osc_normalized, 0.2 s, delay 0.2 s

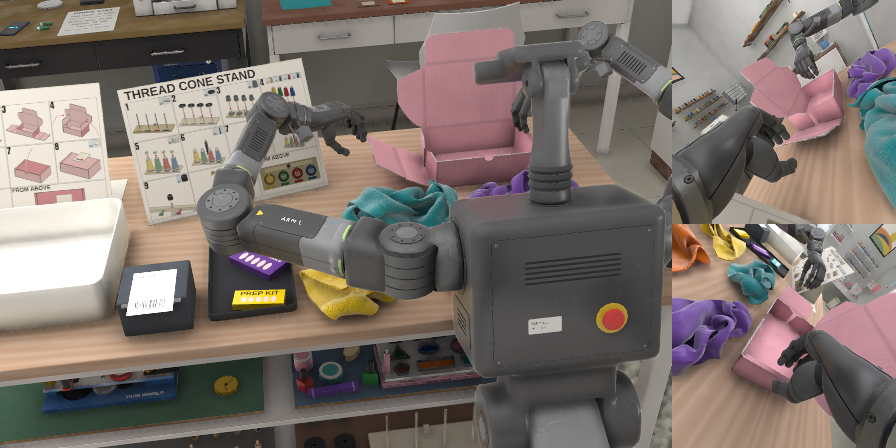R 630 -165 97, 0 11 -99, 1 99 11, 26, tips 15 28 125, 21 66 125, 4 73 128, -13 66 122, -27 68 109. L 616 247 106, 20 -45 -87, -37 79 -49, 31, tips 15 -24 124, 21 -69 126, 4 -70 125, -12 -70 122, -28 -73 109. Base. Camera -812 390 856, 83 -5 -56, -10 -99 -5

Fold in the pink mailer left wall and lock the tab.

[0.016, 0.189, -0.078, -0.151, 0.038, -0.038, 0.53, 0.000, 0.000, 0.000, 0.000, 0.000, 0.000, 0.001, -0.007, -0.002, 0.000, 0.000, 0.000, 0.000, 0.000, 0.000, 0.001, 0.005, -0.002, 0.000, 0.000, 0.000, 0.35, 0.000, 0.000, 0.000, 0.000, 0.000, 0.000, 0.000, 0.000, 0.000, 0.000, 0.000, 0.000, 0.000, 0.000, 0.000, 0.000, 0.000, 0.000]
